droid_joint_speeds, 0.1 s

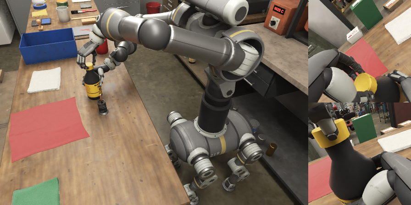R joints 79 59 -80 118 7 -41 144, 660 -128 76, 42 76 -50, 87 -49 0, 64, tips 12 3 104, 17 79 106, 3 79 105, -11 78 102, -23 78 91. L joints 131 -2 -108 79 78 -75 90, 659 -130 180, 0 0 -100, -99 -11 0, 29, tips 15 -18 104, 19 -61 106, 2 -60 105, -10 -50 101, -23 -55 92. Torso joints 199. Camera 675 760 696, -26 -71 -66, -94 34 1

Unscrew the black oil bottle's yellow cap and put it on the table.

[-0.01, 0.03, 0.01, 0.02, -0.01, 0.01, 0.01, 0.40, 0.000, 0.000, 0.000, 0.000, 0.000, 0.000, 0.000, 0.000, 0.000, 0.000, 0.000, 0.000, 0.000, 0.000, 0.000, -0.61, -0.62, 0.70, -1.10, -0.45, -1.64, 1.07, 0.82, 0.000, 0.000, 0.000, 0.000, 0.000, 0.000, 0.000, 0.000, 0.000, 0.000, 0.000, 0.000, 0.000, 0.000, 0.000, 0.000]
